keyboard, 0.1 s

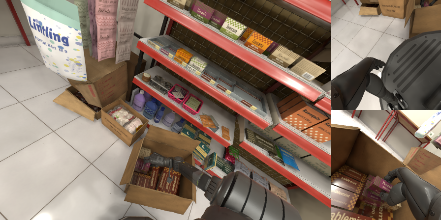R 180 850 282, -30 95 8, -91 -31 27, 23, tips 15 29 124, 24 66 125, 8 67 124, -10 41 57, -22 42 51. L -61 746 -222, 34 93 -16, 44 -31 -85, 96, tips 15 12 123, 21 -106 124, 4 -106 125, -13 -107 122, -28 -104 102. Base. Head -48 29. Camera 1051, 25 69 67, 94 -34 0

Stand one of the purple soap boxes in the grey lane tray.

R> r6 x15
